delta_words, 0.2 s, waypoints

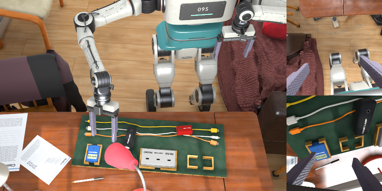R -173 1248 644, -2 86 -51, 89 -22 -40, 92. L 395 1127 992, 0 100 0, -100 0 -9, 128. Base. Camera 2113, 0 83 56, 100 0 0

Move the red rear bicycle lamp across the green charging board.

R right 39 up 5 away 13 tipnear 1 cw 14 tipright 9 L right 0 B500500500
